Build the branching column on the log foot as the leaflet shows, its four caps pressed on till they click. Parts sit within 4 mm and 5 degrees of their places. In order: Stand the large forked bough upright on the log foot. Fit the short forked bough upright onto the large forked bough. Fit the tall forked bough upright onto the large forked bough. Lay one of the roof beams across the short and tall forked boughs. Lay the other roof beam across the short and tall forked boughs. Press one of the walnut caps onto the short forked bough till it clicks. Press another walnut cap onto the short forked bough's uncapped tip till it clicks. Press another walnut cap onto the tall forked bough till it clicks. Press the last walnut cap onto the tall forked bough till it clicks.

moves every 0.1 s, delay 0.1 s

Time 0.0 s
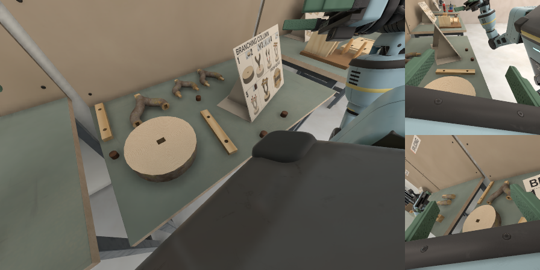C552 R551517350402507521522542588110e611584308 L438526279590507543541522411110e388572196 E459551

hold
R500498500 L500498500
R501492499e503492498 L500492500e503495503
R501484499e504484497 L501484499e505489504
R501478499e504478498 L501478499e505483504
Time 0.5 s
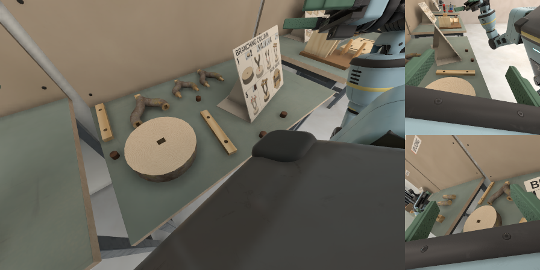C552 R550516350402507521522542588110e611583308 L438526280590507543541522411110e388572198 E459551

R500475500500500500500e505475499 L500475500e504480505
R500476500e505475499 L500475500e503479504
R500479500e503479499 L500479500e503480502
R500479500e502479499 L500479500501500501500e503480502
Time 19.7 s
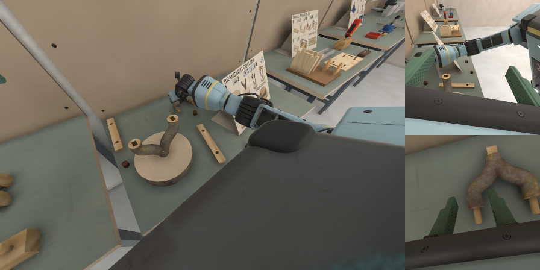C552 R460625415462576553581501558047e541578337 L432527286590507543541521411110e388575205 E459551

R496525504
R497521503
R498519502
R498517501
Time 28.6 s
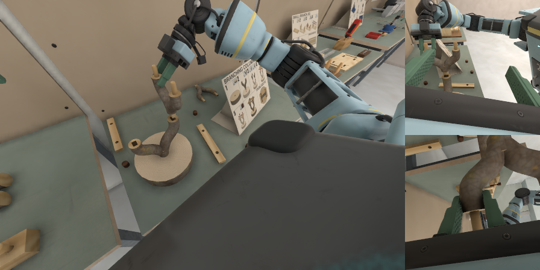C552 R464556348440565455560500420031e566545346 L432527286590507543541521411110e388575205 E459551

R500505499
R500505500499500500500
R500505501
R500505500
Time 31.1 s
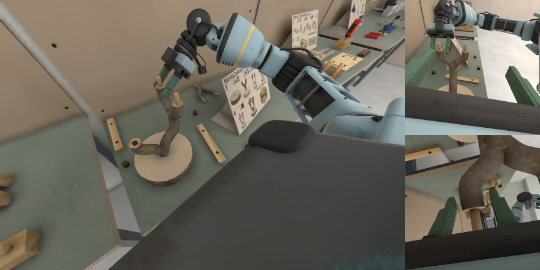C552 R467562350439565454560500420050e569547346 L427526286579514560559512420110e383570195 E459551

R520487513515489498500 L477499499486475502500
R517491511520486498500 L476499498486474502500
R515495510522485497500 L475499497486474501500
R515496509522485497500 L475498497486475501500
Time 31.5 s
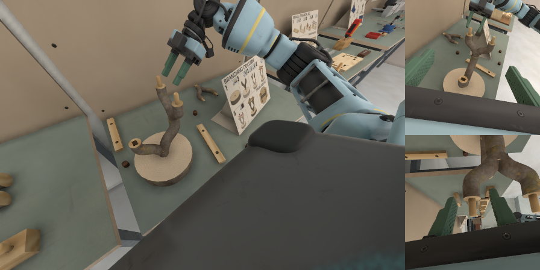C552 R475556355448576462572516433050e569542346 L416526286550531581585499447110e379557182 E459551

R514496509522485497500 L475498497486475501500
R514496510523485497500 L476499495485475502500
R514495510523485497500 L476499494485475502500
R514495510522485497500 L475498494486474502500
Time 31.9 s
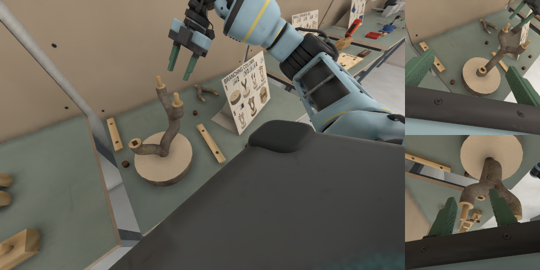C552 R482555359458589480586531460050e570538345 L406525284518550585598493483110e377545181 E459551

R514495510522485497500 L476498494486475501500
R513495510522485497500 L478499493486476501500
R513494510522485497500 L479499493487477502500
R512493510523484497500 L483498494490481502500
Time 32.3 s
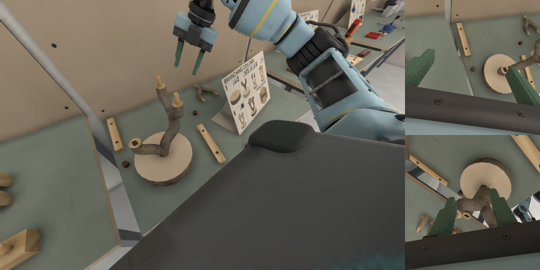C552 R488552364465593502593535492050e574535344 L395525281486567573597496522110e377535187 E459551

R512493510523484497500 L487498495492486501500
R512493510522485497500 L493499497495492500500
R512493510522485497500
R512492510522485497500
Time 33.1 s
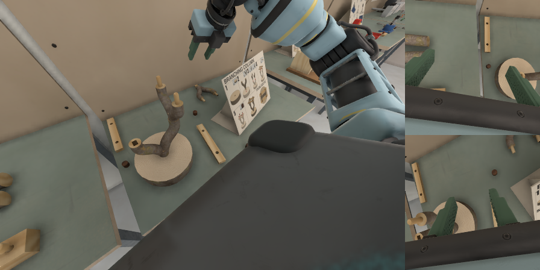C552 R498546372461580546584510553050e590536339 L391524280473573563592500539110e378531190 E459551

R506496505512492499500
R502497502507495500500
hold
R500500500
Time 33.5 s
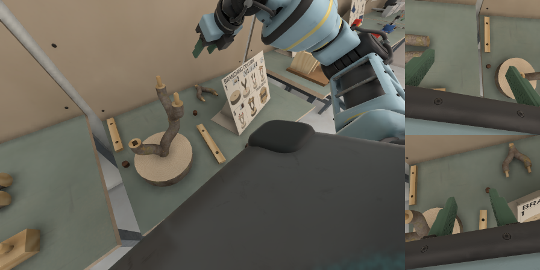C552 R500544374457573554578500562050e594536338 L391524280473573563592500539110e378531190 E459551

hold
hold
B501499499
B502496497
B503493495
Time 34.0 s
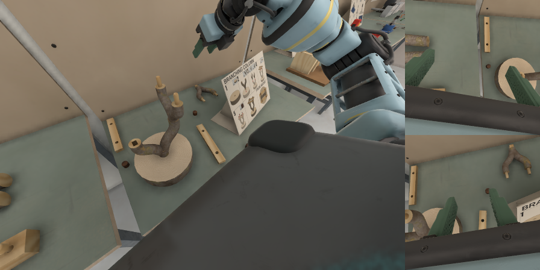C552 R500544374457573554578500562050e594537338 L391524280473573563592500539110e378531191 E459551

B504490494
B506488492
B507485490
B508482488
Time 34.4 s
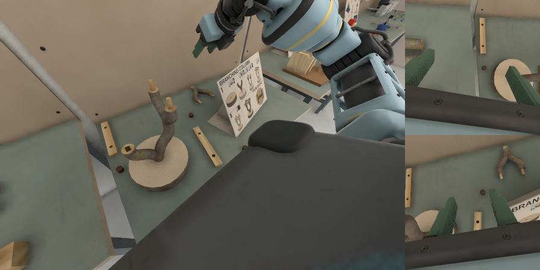C552 R500544374457573554578500562050e594536338 L391524280473573563592500539110e378531191 E459551

B509480486
B511478485
B512476483
B512473482
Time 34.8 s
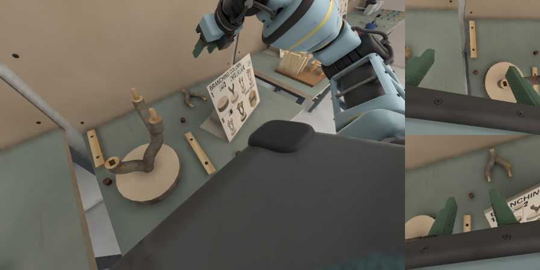C552 R500544374457573554578500562050e594536338 L391524280473573563592500539110e378531191 E459551

B513471480
B514469479
B515468478
B515466477
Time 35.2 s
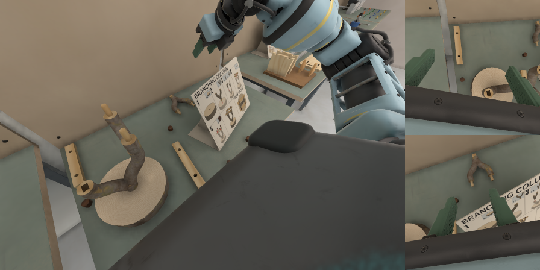C552 R500544374457573554578500562050e594536338 L391524280473573563592500539110e378531191 E459551

B516465476
L501500500 B516464475
B517462475
B517461474
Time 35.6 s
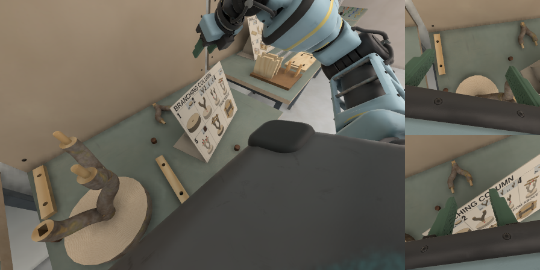C552 R500544374457573554578500562050e594536338 L391524280473573563592500539110e378531191 E459551

B518461474
B518461473
B518460473
B518460473
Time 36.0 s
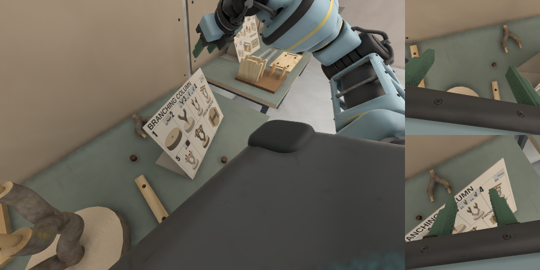C552 R500544374457573554578500562050e594536338 L391524280473573563592500539110e378531190 E459551

B518461473
B517461473
B517461474
B517462474
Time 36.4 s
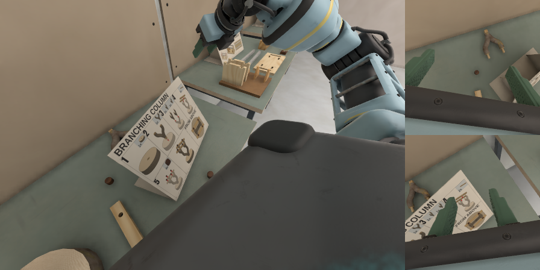C552 R500544374457573554578500562050e594536338 L391524280473573563592500539110e378531190 E459551

B517463475
B516464476
B516466477
B515467477
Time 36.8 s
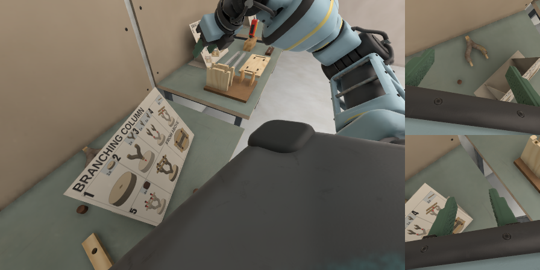C552 R500544374457573553578501562050e594536337 L391524280473573563592500539110e378531190 E459551

B514469478
B513471480
B513473481
B512474483
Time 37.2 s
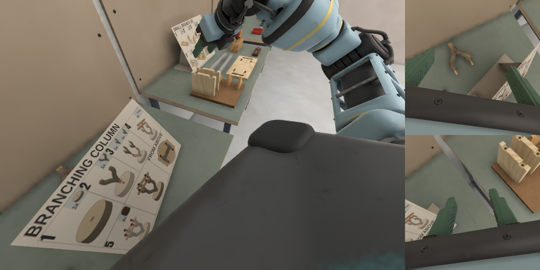C552 R500544374457573553578500562050e594536338 L391524280473573563592500539110e378531190 E459551

B511477484
B510479486
B508482487
B507484489
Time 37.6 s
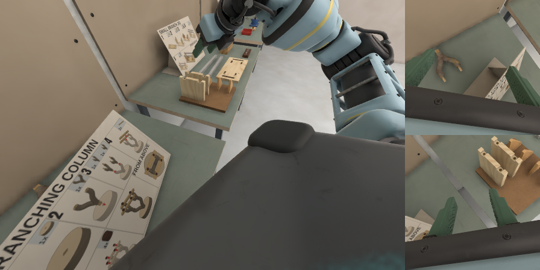C552 R500544374457573553578501562050e594536337 L391524280473573563592500539110e378531190 E459551

B506487491
B505490493
B504492495
B503495497
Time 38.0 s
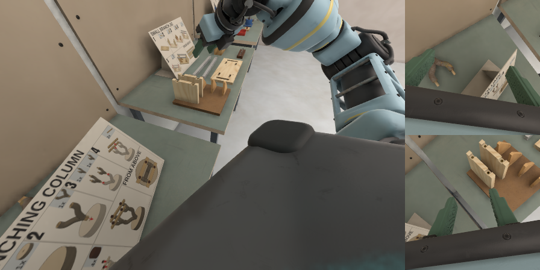C552 R500544374457573553578500562050e594536337 L391524280473573563592500539110e378531190 E459551

hold
hold
hold
hold
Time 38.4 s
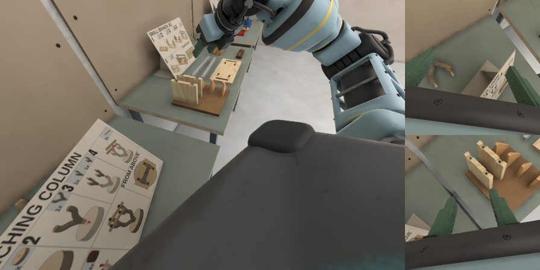C552 R500544374457573554578500562050e594536338 L391524280473573563592500539110e378531191 E459551

hold
hold
R500504500e498506501 L500504500e500505502
R499510500e496517503 L499510500e499514505
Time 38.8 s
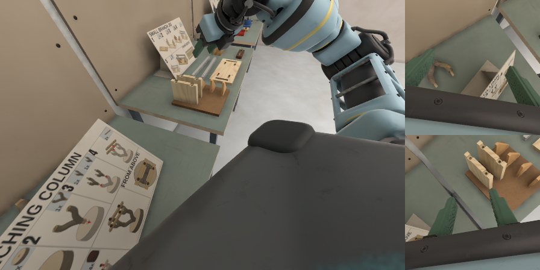C552 R500544374457573554578500562050e594537338 L391524279473573563592500539110e378532190 E459551

R499517500e494526504 L499517501e498522507
R500521501499500499500e494532505 L500521501e498527508
R500525501e495534504 L500525501499500500500e497529507
R500528500500500500500e498533502 L500528500e497529505
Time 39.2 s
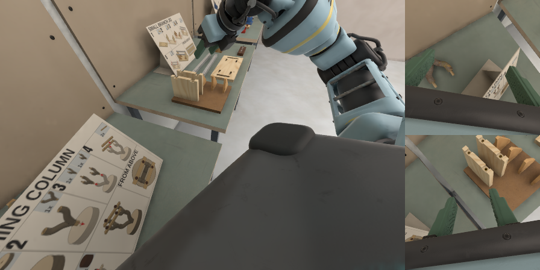C552 R502545372457574553578500562050e593541337 L392525278474574562592500539110e379534191 E459551

R500524500e499528502 L500523500e498526503
R500520500e498525502 L500520500e498523503
R500517500e497522502 L500518500e498520503
R500517500e497521502 L500517500e498519503
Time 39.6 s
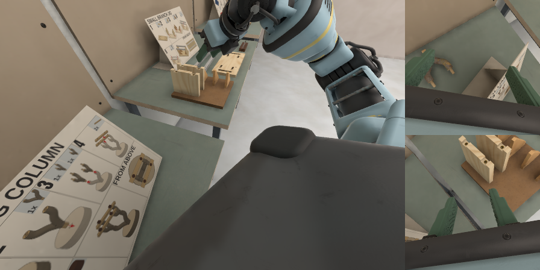C552 R503546370457573553578500562050e594544337 L394526276473574562592500539110e379536191 E459551

R500518500e497522502 L500517500e498520503
R499518500e498521502 L500517500e498519503
R499518500e498522502 L500518500e498520502
R500516500e498521502 L500516500e498519502
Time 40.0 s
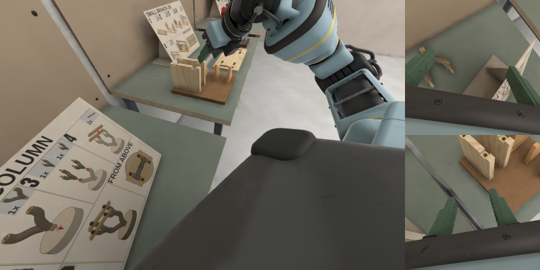C552 R504547369457573553578500562050e594546336 L395526274473574562592500539110e380537191 E459551

R500515500e498520502 L500515500e498518503
R501515500e498520502 L501515500501500500500e498518503
R500516500e497522502 L501516500e497518504
R500513499e494524504 L500513499e498518506
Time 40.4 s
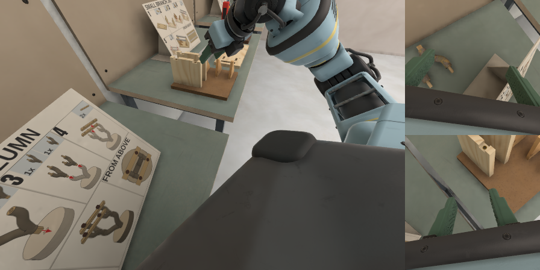C552 R506546367457573553578500562050e594548335 L397526273473573563592500539110e380538190 E459551

R500507499e493520504 L500507499e499512506
R500502500501500501500e496510502 Le500504504
L501500500
R501500500
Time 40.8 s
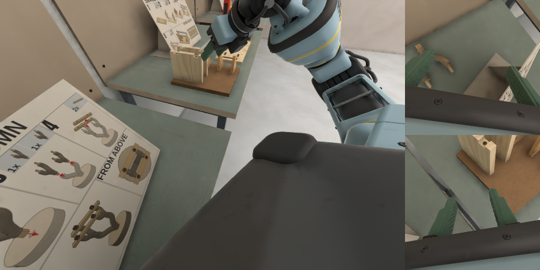C552 R507543366457572554578500562050e593549335 L398523272473573563592500539110e381537191 E459551

L500500500
hold
E505499
E523496
E550491
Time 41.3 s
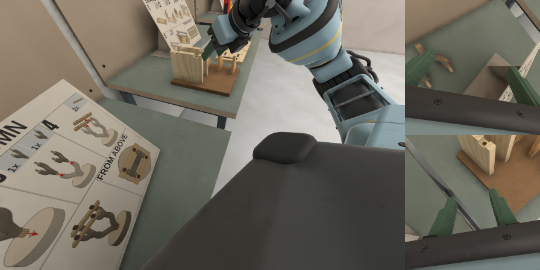C552 R509543366457572554579500562050e595549334 L398523273474573563592500538110e380537193 E459551

E582485
E611479
E635475
E650472
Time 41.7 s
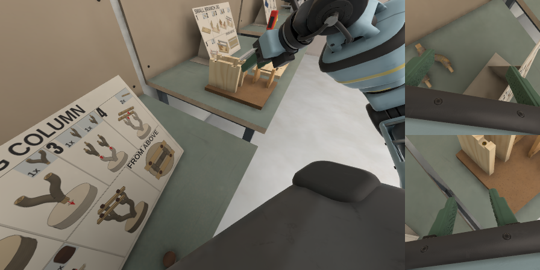C548 R556545353479572566596501529050e625550293 L419524305498573568600500503110e374538237 E480547

E656471
E652472
E638475
E616479
